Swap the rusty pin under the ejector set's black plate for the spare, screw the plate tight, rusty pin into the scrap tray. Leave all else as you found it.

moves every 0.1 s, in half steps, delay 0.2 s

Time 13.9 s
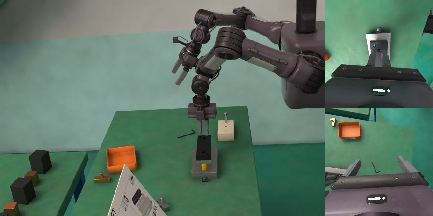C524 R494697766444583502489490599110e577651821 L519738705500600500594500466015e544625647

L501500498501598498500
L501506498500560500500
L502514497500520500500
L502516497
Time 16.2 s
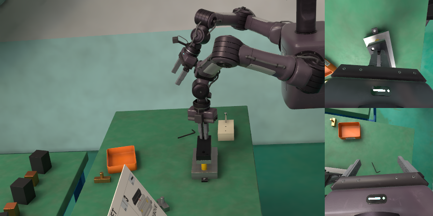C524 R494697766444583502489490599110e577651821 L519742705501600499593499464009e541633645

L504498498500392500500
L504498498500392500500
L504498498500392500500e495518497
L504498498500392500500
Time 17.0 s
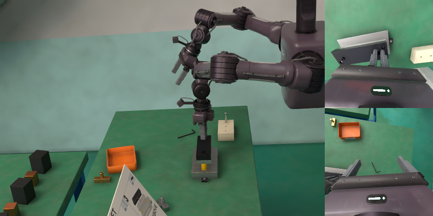C524 R494697766444583502489490599110e577651821 L519742705500600500526500597009e538645639

L503498499500392500500e500500504
L503498499500392500500e500500504
L503498499500392500500e499502502
L503498499500392500500e500498504
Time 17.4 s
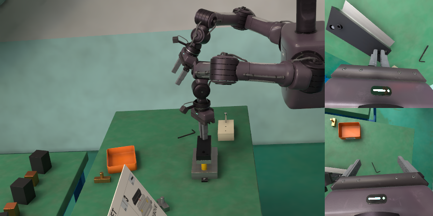C524 R494697766444583502489490599110e577651821 L519742705500600500446500584009e538645639

L503498499500392500500e500500504
L503498499500392500500e500500504
L503498499502392501500
L503498499502392501500e500500500
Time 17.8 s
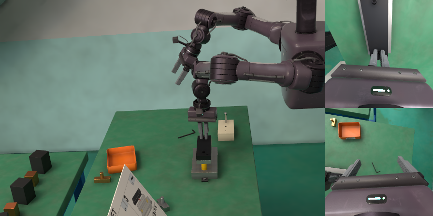C524 R494697766444583502489490599110e577651821 L519742705500600500401500516009e538645639

L503498499500392500500
L503498499500392500500e500500504
L503498499502400501510e501498503
L503498499500438500506
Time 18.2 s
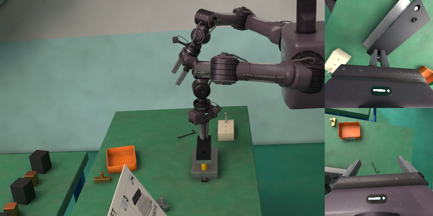C524 R494697766444583502489490599110e577651821 L519742705500600499422499437009e538646639

hold
hold
L501498498502500501500
hold
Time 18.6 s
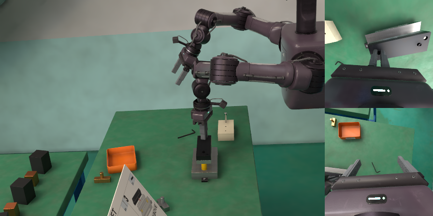C524 R494697766444583502489490599110e577652821 L519741705500600499460499408016e538645639

L502500497
hold
hold
hold
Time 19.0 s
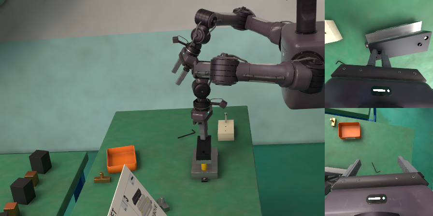C524 R494697766444583502489490599110e577652821 L519741705500600500460500408015e538646639

hold
hold
L502498497
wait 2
L502500497
hold
L504498498500508500500
L503498499500546500500
L501498498500588500500e503478509
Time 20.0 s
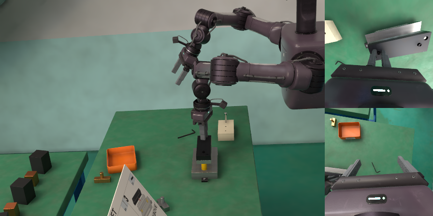C524 R494697766444583502489490599110e577652821 L519742705500600500458500409015e538645638

L501498498500604500500
L502498497500608500500e505474518
L502500497500608500500
L501498498500608500500
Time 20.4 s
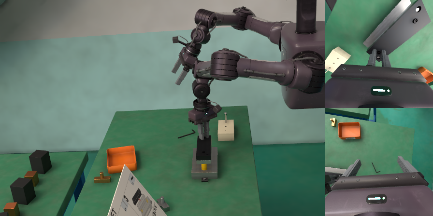C524 R494697766444583502489490599110e577651821 L519741705500600500412500452015e539642640

L503498499500608500500e508472517
L503498499502608501500
L502498497500608500500e510472518
L502498497500608500500
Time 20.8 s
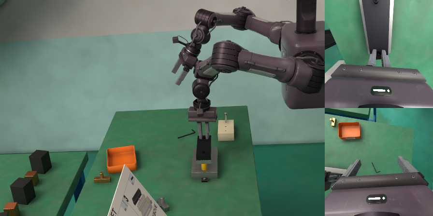C524 R494697766444583502489490599110e577651821 L519742705500600500406500534015e540635643

L501498498500608500500
L501500498500606500500e504490512
L501498498502608501500e501500503
L502498497502608501500e499502502
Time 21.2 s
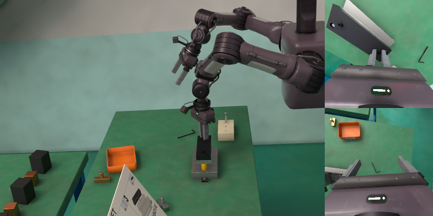C524 R494697766444583502489490599110e577651821 L519741705500600500462500592015e543629647

L502498497500608500500e498504503
L504500498500608500500e498506503
L503500499500608500500e500502504
L501498498500608500500e498502503
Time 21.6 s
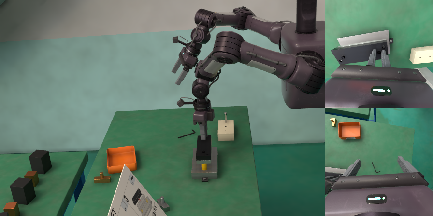C524 R494697766444583502489490599110e577651821 L519741705500600500543500590015e543629647

L502498497500608500500e500500504
L502500497500608500500e500502504
L502500497500608500500e497508501
L501498498500600500500
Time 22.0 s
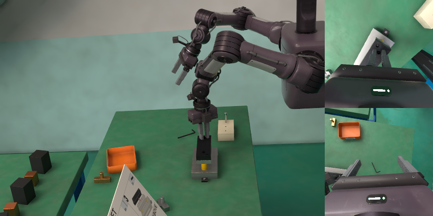C524 R494697766444583502489490599110e577651821 L519742705500600500596500528015e543628647

L501498498500562500500
hold
hold
L502498497501500498485
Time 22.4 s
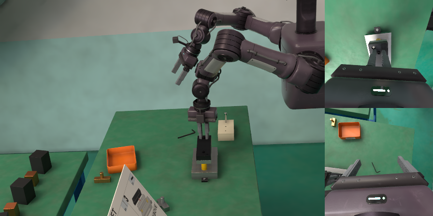C524 R494697766444583502489490599110e577651821 L519742705500600499595500470015e543628648

hold
hold
L503500499
hold
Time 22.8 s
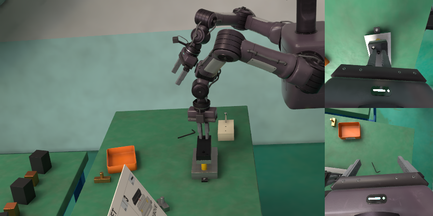C524 R494697766444583502489490599110e577651821 L519741705501600500595499470015e543627648

hold
L504500498502492501500
L504500498502454501500
L504500498500412500500
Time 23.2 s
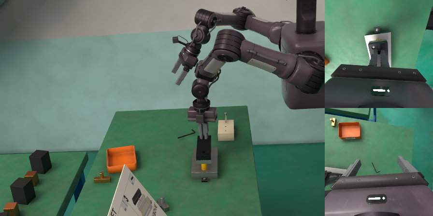C524 R494697766444583502489490599110e577651821 L519741705501600500596499471008e543628648

L504500498500394500500
L503500499500392500500
L503500499500392500500
L503500499500390500500
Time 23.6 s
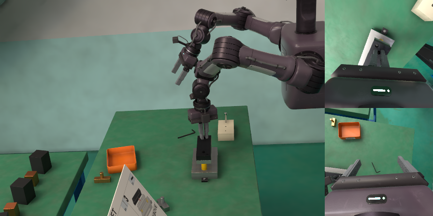C524 R494697766444583502489490599110e577651821 L519741705500600500594500535008e541632644

L503500499500390500500
L503500499502392501500e493526488
L501500498502392501500
L501500498500392500500
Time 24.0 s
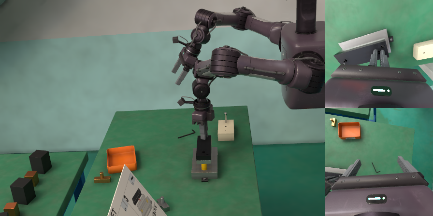C524 R494697766444583502489490599110e577651821 L519741705500600500536500593008e539640641

L502500497500392500500
L502500497500392500500e498506499
L502500497500392500500
L502500497500392500500e500498504
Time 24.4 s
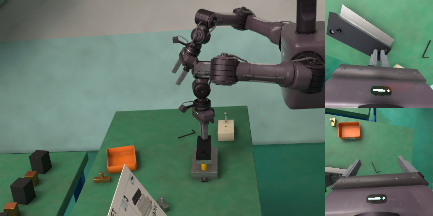C524 R494697766444583502489490599110e577651821 L519741705500600500454500589008e538645639

L502500497500392500500e500500504
L502500497500394500500e501496503
L502500497500392500500
L502500497500392500500e498504506
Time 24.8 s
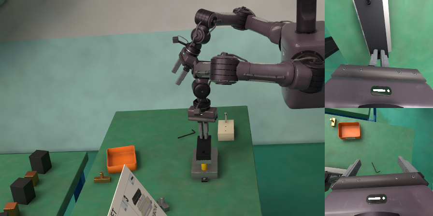C524 R494697766444583502489490599110e577651821 L519741705500600500403500526008e538645639

L503500495500392500500e500498504
L505500496500392500500e500498504
L505500496500392500500e500502504
L505500496500400500510
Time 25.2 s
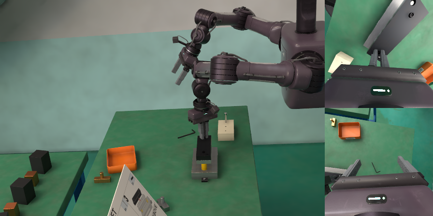C524 R494697766444583502489490599110e577651821 L519741705500600500416500446008e538645639

L505500496500438500506
hold
hold
hold
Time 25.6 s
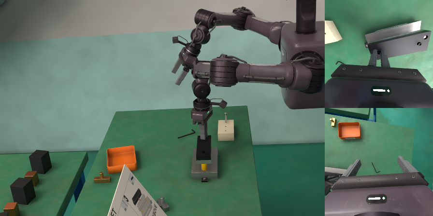C524 R494697766444583502489490599110e577651821 L519741705499600500461499408017e538646638

hold
hold
L501498498
hold
hold
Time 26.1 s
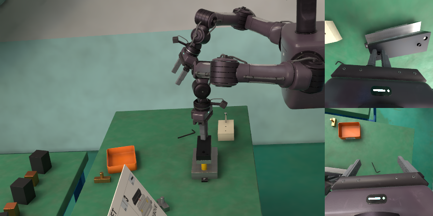C524 R494697766444583502489490599110e577651821 L519741705500600500460499408014e538647638

L501498498500546500500
L501498498500592500500e504476512
L503500499500606500500
L504498498500608500500
L502498497500610500500e506472513
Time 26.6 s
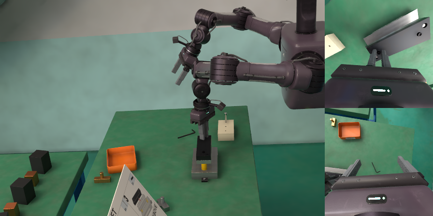C524 R494697766444583502489490599110e577651821 L519741705500600500431499428014e538644639

L502498497500608500500
L501498498500606500500
L501500498500608500500e508472517
L501500498500608500500
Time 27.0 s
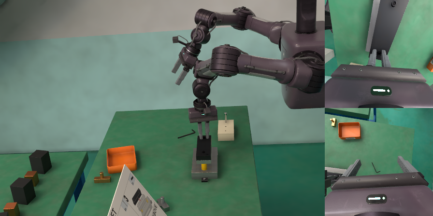C524 R494697766444583502489490599110e577651821 L519741705500600500400500503014e539638641

L504498498500608500500
L504498498500608500500e511472519
L501498498500608500500e509480515
L501498498500608500500
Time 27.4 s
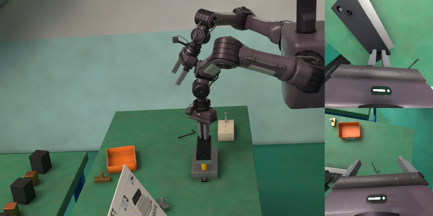C524 R494697766444583502489490599110e577651821 L519742705500600500435500576014e541632645

L501498498501608498500e499502502
L502498497500608500500e494512494
L502500497502606501500
L503500499500608500500e498502503
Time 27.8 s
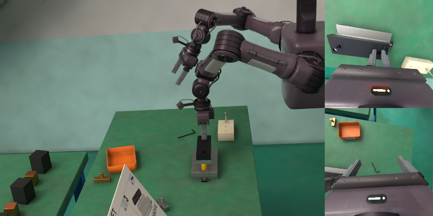C524 R494697766444583502489490599110e577651821 L519741705500600500514500599014e543629647

L501498498500608500500e498504503
L502498497500608500500e499502502
L502498497500608500500e499502502
L502500497500608500500e500500504
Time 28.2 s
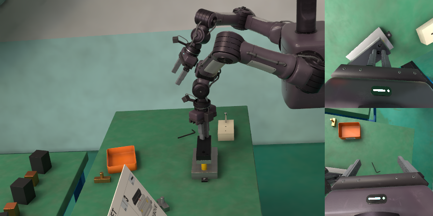C524 R494697766444583502489490599110e577651821 L519741705500600500588500548014e543629647

L501500498500600500500e499504502
L501498498500562500500
hold
hold
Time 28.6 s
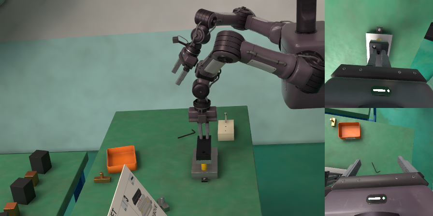C524 R494697766444583502489490599110e577651821 L519741705500600500598500479014e543629647

L504498498500500500486
hold
hold
hold
hold
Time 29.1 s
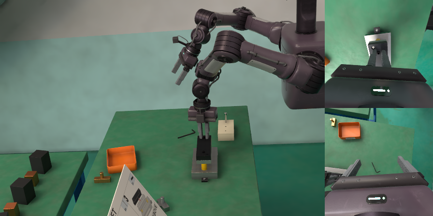C524 R494697766444583502489490599110e577651821 L519741705500600500595500470014e543628647

hold
L502500497500492500500
L502500497500454500500
L504500498500412500500
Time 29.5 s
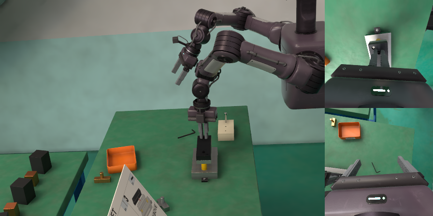C524 R494697766444583502489490599110e577651821 L519741705500600500596500471009e543628647

L504500498500394500500
L504500498503392499500
L504500498502394501500
L504500498500392500500
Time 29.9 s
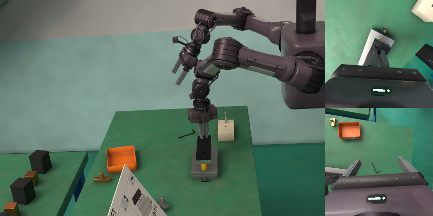C524 R494697766444583502489490599110e577651821 L519741705500600500593500536008e541633644

L504500498501392498500
L504500498501392498500e493526493
L504500498500392500500
L504500498500392500500
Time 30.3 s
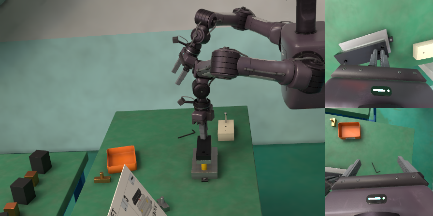C524 R494697766444583502489490599110e577651821 L519741705500600500536500593008e539640640

L504500498500392500500e497516498
L504500498501392498500e499504502
L504500498501392498500e500500504
L504500498500392500500e500500504
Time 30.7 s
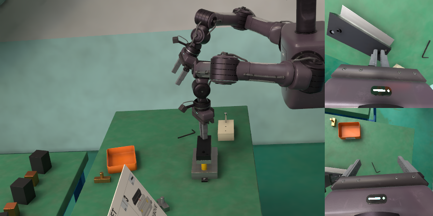C524 R494697766444583502489490599110e577651821 L519741705500600500455500589008e538645638

L504500498500392500500e500500504
L504500498500392500500e498504506
L504500498500392500500e498510503
L504500498501392498500e499504502
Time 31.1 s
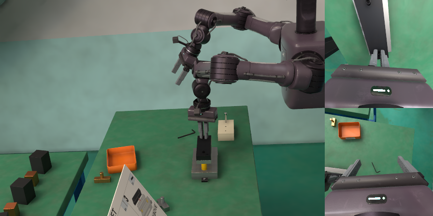C524 R494697766444583502489490599110e577651821 L519741705499600500403499526008e538644638

L504500498501392498500e499502502
L504500498500392500500e500500504
L504500498500392500500
L504500498500400500510e496522500
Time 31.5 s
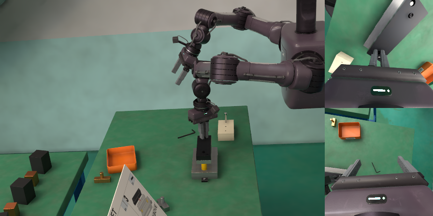C524 R494697766444583502489490599110e577651821 L519741705500600500416500446008e538645638

L504500498501438498506
L504500498501480498500
hold
hold
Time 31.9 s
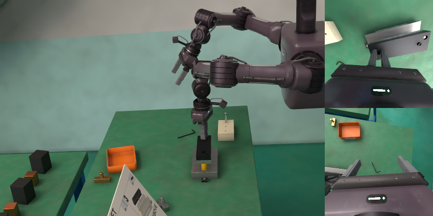C524 R494697766444583502489490599110e577651821 L519741705500600500460500408018e538647638

hold
hold
hold
L501498498500546500500
L501498498500592500500e503476509
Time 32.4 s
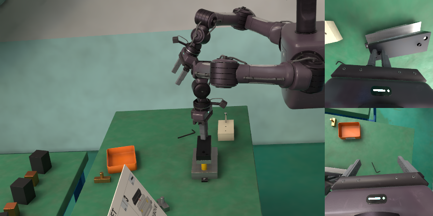C524 R494697766444583502489490599110e577651821 L519741705500600500460500408014e538647638

L501498498502606501500
L504498498500608500500
L502500497500608500500e506472513
L501498498502608501500
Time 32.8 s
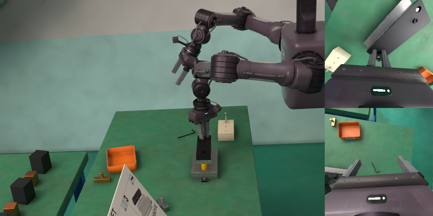C524 R494697766444583502489490599110e577651821 L519741705500600500412500452014e538643639

L501498498502608501500
L504498498500608500500e507474519
L502498497500608500500
L501498498500608500500
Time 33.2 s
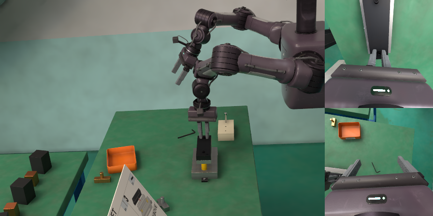C524 R494697766444583502489490599110e577651821 L519741705500600500406500533014e540638641

L501500498500608500500e511472524
L502500497502608501500
L504498498502608501500e505488510
L501498498500608500500e501496506
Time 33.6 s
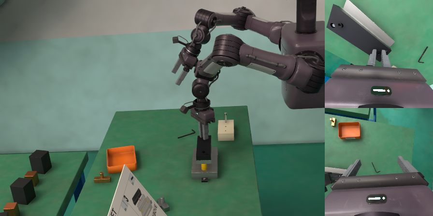C524 R494697766444583502489490599110e577651821 L519741705500600500472500596014e543629646

L501498498500608500500e500502504
L501498498500608500500e499502502
L502498497500608500500e499502502
L502500497500608500500e497504501
